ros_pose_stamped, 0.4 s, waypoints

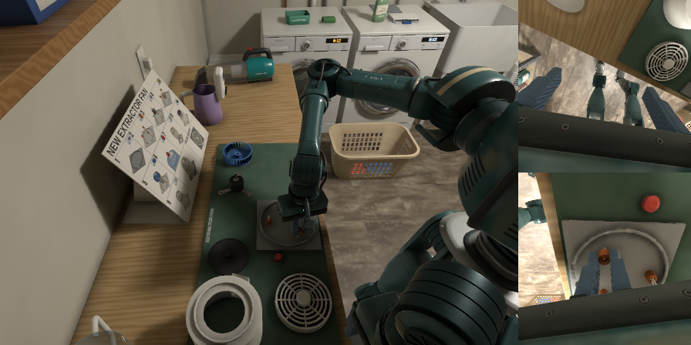R 400 -199 52, 0 1 -100, 100 0 0, 15. L 449 172 261, 0 0 -100, 0 -100 0, 110. Base. Camera 605 225 709, -17 -69 -70, -97 25 -2
right_pose: {position: {x: 0.3999, y: -0.1994, z: 0.0524}, orientation: {x: -0.708, y: -0.706, z: -0.002, w: 0.002}}
right_gripper: {position: 0.0148}
left_pose: {position: {x: 0.4492, y: 0.1718, z: 0.2613}, orientation: {x: 1.000, y: 0.001, z: 0.000, w: 0.000}}
left_gripper: {position: 0.1100}
base: {forward: 0.0000, left: 0.0000, turn_left: 0.000}

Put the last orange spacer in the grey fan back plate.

right_pose: {position: {x: 0.3995, y: -0.1995, z: 0.0430}, orientation: {x: -0.708, y: -0.706, z: -0.002, w: 0.002}}
right_gripper: {position: 0.0088}
base: {forward: -0.0001, left: 0.0000, turn_left: 0.000}
